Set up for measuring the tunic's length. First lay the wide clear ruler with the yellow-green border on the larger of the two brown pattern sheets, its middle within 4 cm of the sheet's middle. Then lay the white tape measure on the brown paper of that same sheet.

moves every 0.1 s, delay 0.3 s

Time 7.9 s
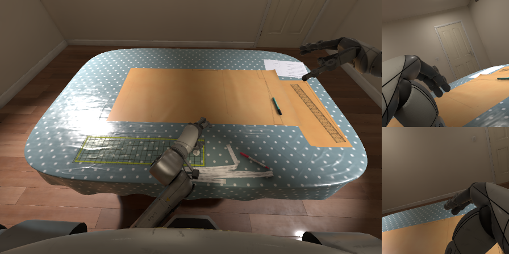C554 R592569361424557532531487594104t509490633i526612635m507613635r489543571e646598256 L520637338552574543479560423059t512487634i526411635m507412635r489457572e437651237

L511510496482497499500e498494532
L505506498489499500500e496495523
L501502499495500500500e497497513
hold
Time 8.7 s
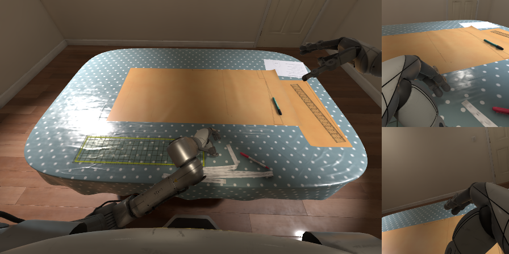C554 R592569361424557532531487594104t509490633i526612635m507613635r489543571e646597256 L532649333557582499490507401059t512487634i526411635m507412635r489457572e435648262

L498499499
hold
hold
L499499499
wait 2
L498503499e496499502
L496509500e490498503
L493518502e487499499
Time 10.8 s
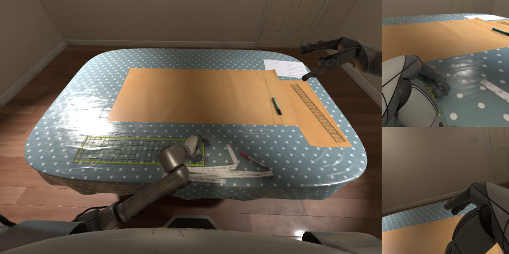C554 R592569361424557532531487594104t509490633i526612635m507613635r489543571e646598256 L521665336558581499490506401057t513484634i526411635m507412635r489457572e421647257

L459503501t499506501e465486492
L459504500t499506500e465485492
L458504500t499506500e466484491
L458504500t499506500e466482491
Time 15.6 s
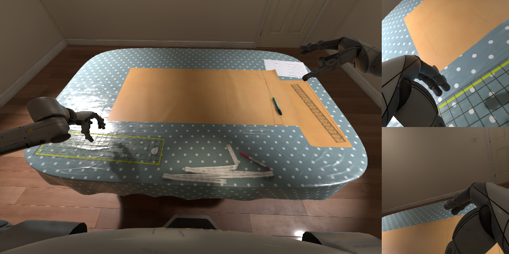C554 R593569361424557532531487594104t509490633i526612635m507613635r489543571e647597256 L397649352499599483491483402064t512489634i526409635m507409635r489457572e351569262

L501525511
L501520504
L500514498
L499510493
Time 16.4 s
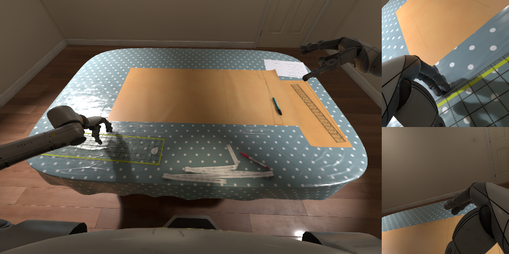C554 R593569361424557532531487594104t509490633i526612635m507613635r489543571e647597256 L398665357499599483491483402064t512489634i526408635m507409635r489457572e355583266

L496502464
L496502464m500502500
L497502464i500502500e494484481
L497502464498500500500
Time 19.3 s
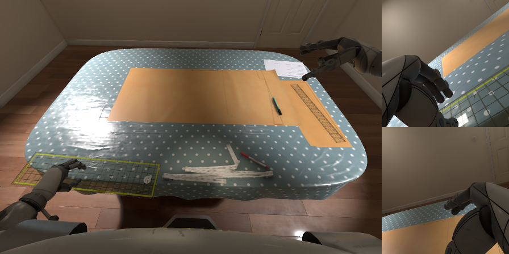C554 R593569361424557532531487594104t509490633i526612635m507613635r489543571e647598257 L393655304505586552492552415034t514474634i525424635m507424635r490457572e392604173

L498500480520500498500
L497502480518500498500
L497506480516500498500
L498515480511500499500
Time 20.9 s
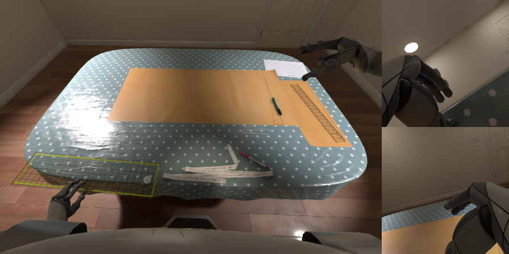C554 R593569361424557532531487594104t509490633i526612635m507613635r489543571e646598257 L392669298509550586495587450035t514475634i525423635m507423635r490457572e428630181

hold
hold
hold
L498500499
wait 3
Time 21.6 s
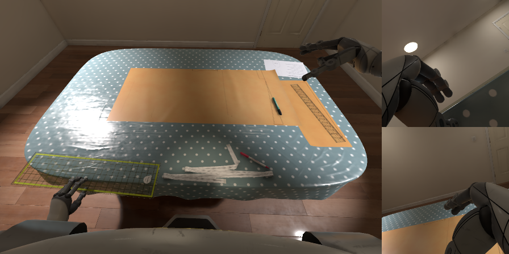C554 R593569361424557532531487594104t509490633i526612635m507613635r489543571e646598257 L392669299509550586495587450035t514475634i525423635m507423635r490457572e428630181

Lt500497500i500503500m500503500
Lt501496500i500505500m500504500
Lm500504500
Lt501496500i500505500m500504500
Li500505500m500504500
Lt500497500i500505500m500504500
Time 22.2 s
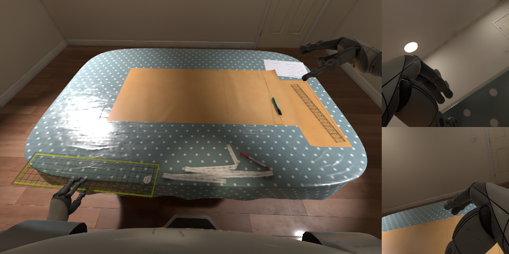C554 R593569361424557532531487594104t509490633i526612635m507613635r489543571e646598257 L392669299509550586495587450029t515472634i525427635m507427635r490457572e427630182

Lt500497500i500505500m500504500
Lt501497500i500505500m500504500
Lt501497500i500505500m500504500
Lt501496500i500505500m500504500
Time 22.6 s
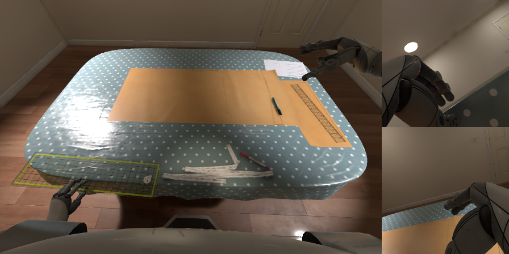C554 R593569361424557532531487594104t509490633i526612635m507613635r489543571e646598257 L392669299509550586495587450020t515469634i525433635m507431635r490457572e427630182

Li500505500m500504500
Lt501497500i500500499m500505500
Lt501497500i500500499m500505500
Lt501497500m500502500
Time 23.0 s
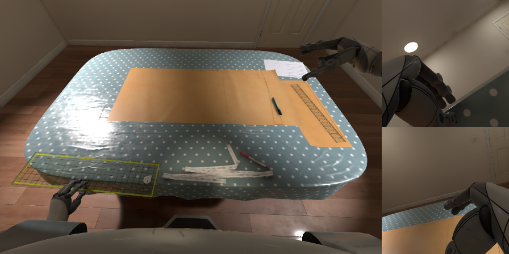C554 R593569361424557532531487594104t509490633i526612635m507613635r489543571e646598257 L392669299509550586495587450010t516464634i526438636m507437635r490457572e427630182

Lt499500500
Lt501488496i499506498m499507496r499500498
Lt503476490i497512496m499513493r500500497
Lt504468484i497516493m499518490r500500497
R500500499500500502500t501505501i500496501m500497500 L500498500t503471486r500500497
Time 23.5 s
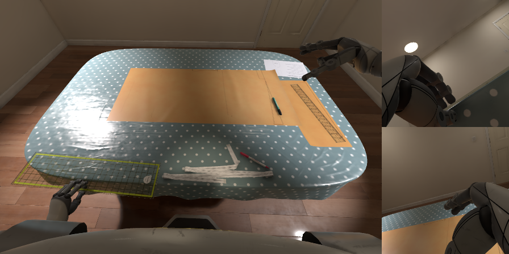C554 R593569362424557532531487594104t509490633i526612635m507613635r489543571e646598257 L392669299509550586495587451007t517462634i526439635m507438636r490457571e427630182

R502501501499501505500t501509501i500493501m500493500 L500496500t502473488m497519490r500500497
R505503503498501511500t502511500i500490500m500490500 L500492501t502474488r500500497
R508505505496502518500t502510500i500490500m500489500 L500487503t502474488r500500497
R512508507494503524500t502509500i500491499m500489500 L500480505t502474488i497513495r500499497
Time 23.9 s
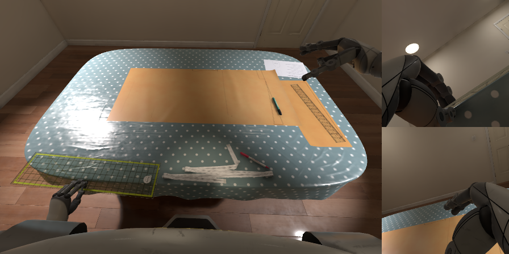C554 R593570362423555532531488594101t509493634i526610636m507611635r489543571e646598257 L392668299509548587495587452002t517457632i526441634m511438635r489457568e428631182

R515511509493503529500t502510500i500491500m500489500 L500473508t502474488r500499497
R516512510492504531500t501505500i500490500m500489500 L501468511t503472487i497513495m496517491r500499497
R517512511492505532500t501504500i500495500m500495500 L502466515t503472487
R517513510491505532500t501504500i500496500m500496500 L502465518t503472487i496514494r500499498
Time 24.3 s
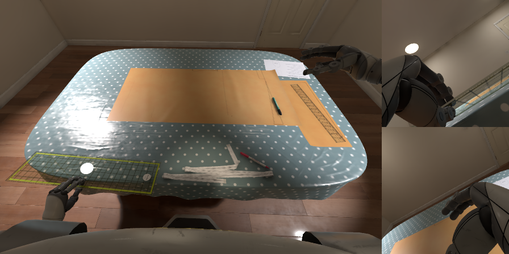C554 R598572365410528532535508593072t511507634i526595635m506596635r489543571e640609256 L392660301509550586495587451000t517457632i526443634m509442634r489456563e426628179

R516514510491504531500t500509500i500497500m500497500e477525503 L503466521t503473487
R517513510490504531500t500500501i500499500m500499500e477522504 L504467524t502473487r500498499
R518513510490505531500t500501500i500499500m500499500e479519502 L505470528t502474488i496515493
R519514510490505531500t500498500 L506473533t502475488
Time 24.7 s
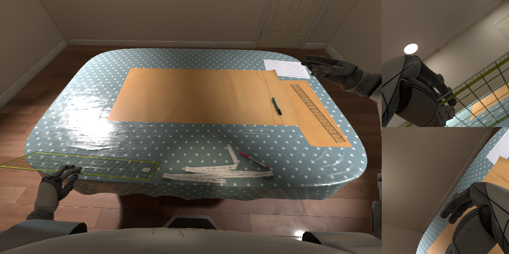C554 R605576369407493536532533589061t512512634i526589636m506589635r489543571e633617256 L393647308509550586495586450000t518456632i526442635m505443635r489455561e423627179

R518515510490505531500 L507478537t501475488i496517492
R519515511490505531500 L508481541t501475488
R519516511489505531500 L509484544t501475489
R520516511489506531500 L513487545t501475489m501514492
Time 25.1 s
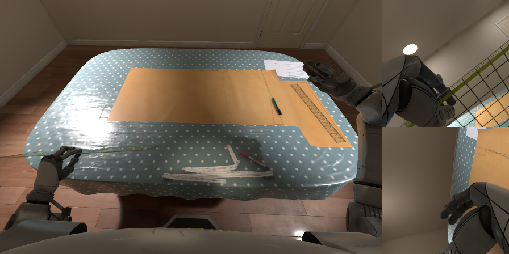C554 R615581375424455547513559579058t513514634i526588636m506588635r489543571e622627257 L396635324509551586495586450000t518455632i524441635m505444634r489453560e413630187

R520516510489506531500 L517489544t500475489
R521517510490506531500m500501500 L524491542500499500500t500475488i498519491m501513492
R521518510490506531500 L530492540t500475488
R521519510490507531500 L536494538t499475488
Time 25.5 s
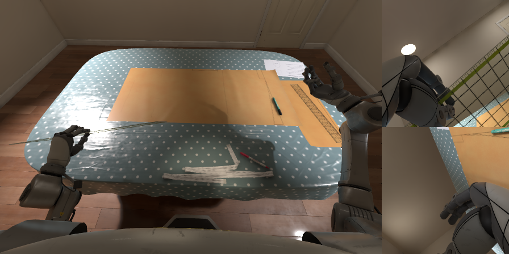C554 R624587380451436559491571570058t512514634i526588636m506588635r489543571e618631258 L401630340509550586495586450000t518455632i523441635m503445634r489453560e407634199

R521519510490507530500 L541497536500499501500t499474487
R521520509490508530500 L544498534t499474488m498512493
R522520509490508531500 L545497534499500500500t498474488
R522521509491508531500 L546497534t498474488e522512542
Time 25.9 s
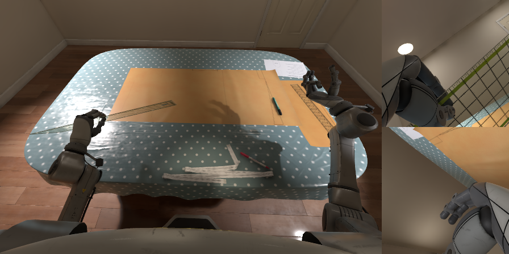C554 R634595385488431572464570561059t512514634i526588636m506589635r489543571e613633258 L414628358508551586496586449000t518456632i519442635m507445634r489453560e407641216

R521521509491509531500e501498503 L545498534500500500500t498474487e527511542
R521522508491510531500 L545498534500499500500t497474487i502518491e531509541
R521522507491511530500 L546497534t497474487e534506541
R522522507492511530500 L546497534499500500500t496474488m498512492e538504540
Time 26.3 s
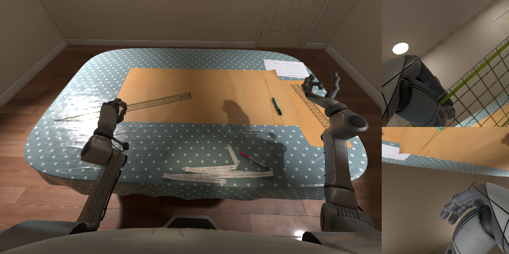C554 R646605390526445579441556558059t512514634i526588636m506589635r489543571e612634258 L433628372507552585496585448000t518456632i519442634m507445634r489453560e416646233

R521523507493512530500 L545497534499500500500t496474488i502518491e542501539
R520523507493513530500 L545498534t496474488e545498537
R520523507493513530500 L545498534499500500500t495474488e546495536
R521522506494514530500 L546497533t495474488i500517492e540491536
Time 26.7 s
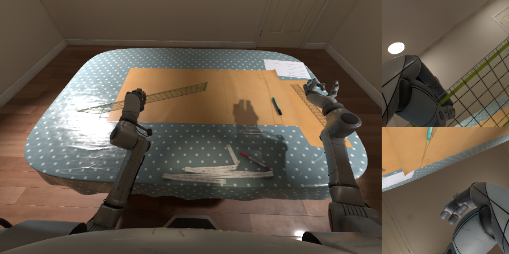C554 R658618394561478576430530565059t512514634i526588636m506589635r489543571e619629259 L455627389506554584497584446000t518456632i520442634m507445634r489453560e435649253

R522521504494515529500 L545497533500500500500t495474488i499515493m497514492e531488537
R523518503494517528500 L544498534500499500500t495474488i498513494m497515491e525486538
R522513503494518528500 L545498534499500500500t495474488i496509496e519484541
R521510502495519527500 L546498534t495474488i498512494e509481544
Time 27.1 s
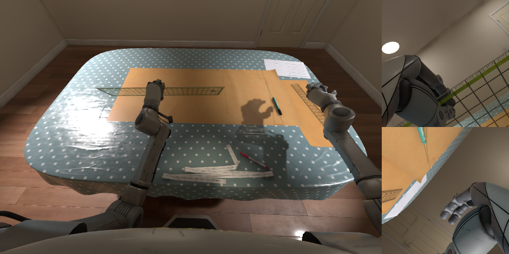C554 R666629396577510564436509576059t512514634i526588636m506589635r489543571e633615260 L472627402505555583497584445000t518456632i526443634m509443635r489453560e448648264

R520510501496519525500 L545497534499500500500t494474488m502515491e499477549
R517514502496519524500 L543498533t494475488i497514493m502512492e494473553
R515522503497519522500 L542499532t494475488i497516493m502510494e496468553
R513528502498517519500 L538502531t493475488e506465548
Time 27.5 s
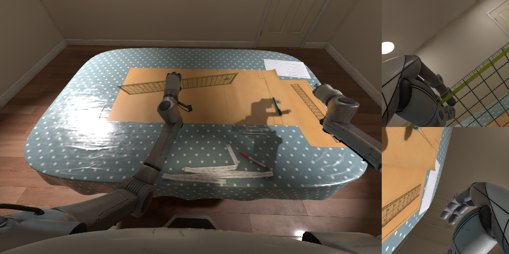C554 R678638397579549537462491592059t512514634i526588636m506589635r489543571e642595270 L493627419504557582497582443000t518456632i525441635m503446634r489453560e456638286

R510530502498515516500 L534503531499500500500t493475488e516463542
R507525501499511512500 L531506528t493475488i497515493e521461539
R504517501499507508500 L528508525t492475488m501513492
R501508500500504504500 L523509521t492475488i497513494
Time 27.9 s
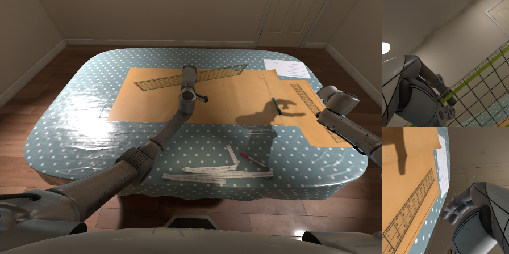C554 R684649396570569517488488598059t512514634i526588636m506589635r489543571e639595277 L508628431503557582498582443000t518456632i525442635m504445634r489453560e456629301

L518508517t492475488
L513505513t492475488
R498498498500500500500 L507501508t491475488
L502498503t491475488i496514494
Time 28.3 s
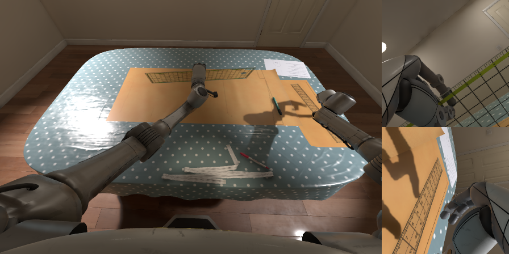C554 R686656396564577510499488599059t512514634i526588636m506589635r489543571e634597283 L520633442503557582498582443000t518457632i526442635m502445634r489453560e465612315

R498498499 Lt491475488
Lt491474488
Lt491475488i497516493
L498497496t491475488i497517492
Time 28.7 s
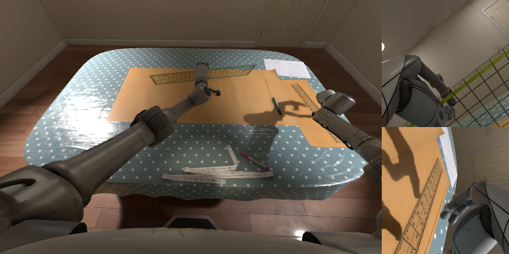C554 R686656396564577510499488599059t512514634i526588636m506589635r489543571e634597283 L523634446503557582498582443000t518457632i525442635m502445634r489453560e475599321

Lt491475488
Lt491475488i498518491
R498497497 Lt491475488i499519490
R498496497 Lt491474488
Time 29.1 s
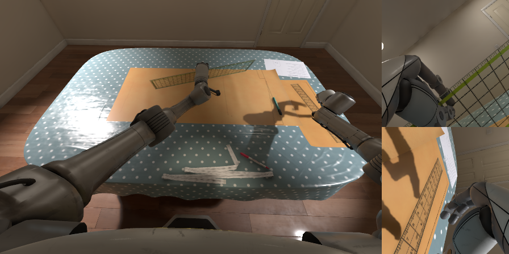C554 R686656396564577510499488599059t512514634i526588636m506589635r489543571e634597284 L523635446503558582498582442000t518457632i522442635m502446634r489453560e475599321

Lt491474488
Lt491473488i496514494
Lt491473487i496510495m503513491
R498498498 Lt492472487m504515490
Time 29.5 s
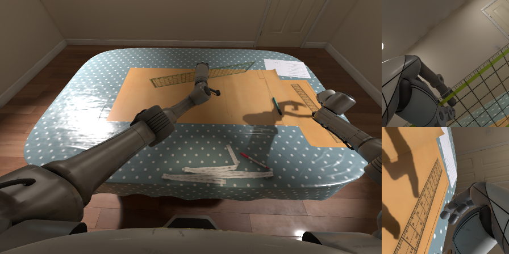C554 R686656396564577510499488599059t512514634i526588636m506589635r489543571e634597283 L523635446503558582498582442000t517458632i527443634m502446633r489453560e475599321

R498501498 Lt491473487i497512494m502515491
R499506498 Lt491474488m499511494
R499512498 L498499495501500499500t491474488m500511494
R499517499 L498502494501501499500t491474488m499510494
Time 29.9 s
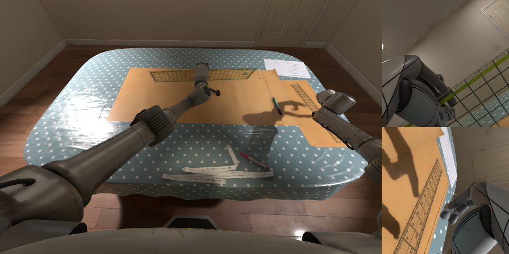C554 R686656396564577510499488599059t512514634i526588636m506589635r489543571e634597283 L523635446503558582498582442000t518457632i526442634m506444634r489453560e475599321

R498518499 L498507492501502499500t491474488
R498513498 L498511491500502498500t491474488m498510494
R499507498 L497511491500501498500t491475488m498512493
R499504498 L497508492500501499500t491475488
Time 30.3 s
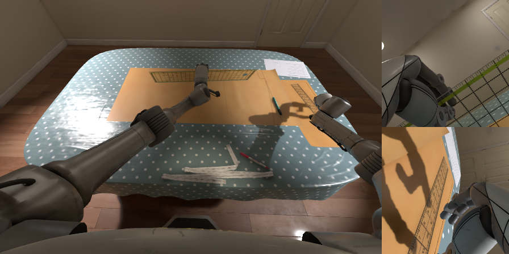C554 R686662396563577510499488599059t512514634i526588636m506589635r489543571e631600285 L523636445504557582498582443000t518457632i526443634m508444635r489453560e475599321

L498506493500501499500t491475488
R499502498 L499506492t491475488
L499506490t491475488m499513492
L497507488499500500500t491475488
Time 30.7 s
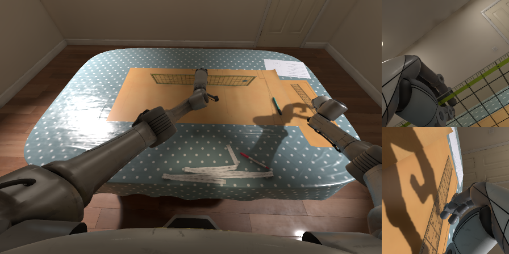C554 R686665396564576510499488599059t512513634i526588636m506589635r489543571e629603287 L523642444507557582499582443000t518457632i526443634m507443635r489453560e476599321

L497507487499500500500t491475488m498512493
L498507487499500500500t491475488m496510495
Ri500501500 L498508488t492474488
L498510488499500500500t492474488
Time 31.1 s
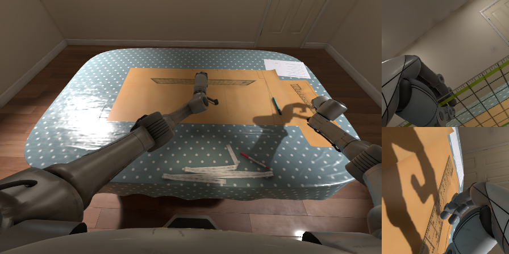C554 R686666396564576509499489599059t512513634i525588636m506589635r489543571e628603287 L523646440508558581499581442000t517457632i526444634m510444634r489453560e472606318

L498511488t492474488m499512493e496505498
L499511489t492473488i496512495m499513493e497502500
L499510491499500500500t492473487e500501499
L499510492t492472487m498511494
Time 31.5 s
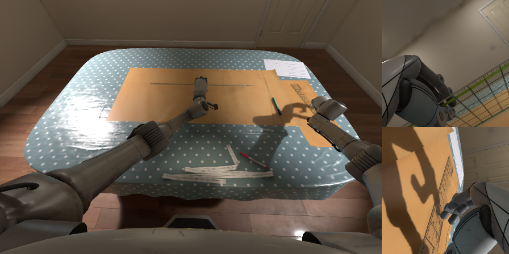C554 R686666396564576509499489599059t512513634i525588636m506589635r489543571e628603288 L523651435508559580499581441000t517458632i526444634m507444634r489453560e469611316

L499509493499500500500t492471486i497512494m499512493
L498509494499500500500t492471486
L499509495t492471486
L499509495498500500500t492470486m503515491
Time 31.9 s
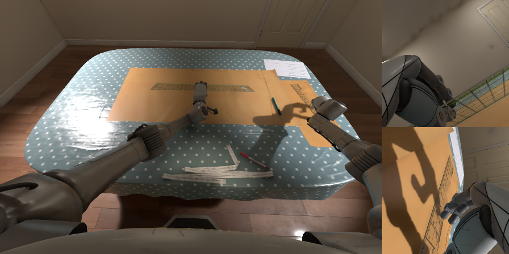C554 R686666396564576509499489599059t512513634i525589636m506589635r489543571e628603288 L523656432508560580499580440000t517459633i524445634m506444634r489453560e469612315

L499509495t492470486m504521488
L499505496t495472488m503518490
L500503497t495486495i499506497m500509496
L499504498t500500501i500501500m495501500
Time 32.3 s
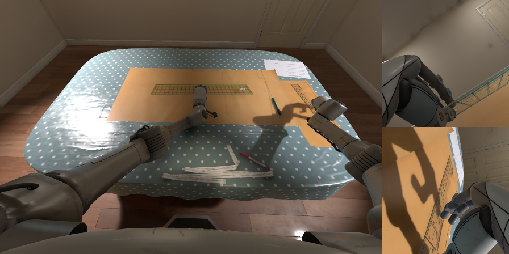C554 R686666397564576509499489599059t512513634i525589636m506589635r489543571e628603288 L523659431507560580498580440000t517459633i524444634m503442635r489453560e470613314

Lt500500499m495500500
Lt500498499i500500499
Lt500499499i500500499m499500499
Lt500499499i500497500m499498499r500501501
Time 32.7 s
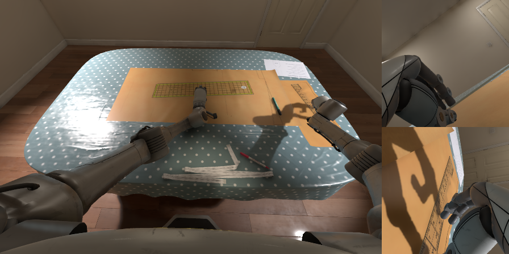C554 R686666397564576509499489599059t512513634i525589636m506589635r489543571e628603288 L523661430507560579498580440003t517462634i524443634m503442635r489453560e471613314

Lt500501499i500494501m499495499r500501502
Ri501499500 L499498499
Li500497500m500497500
hold
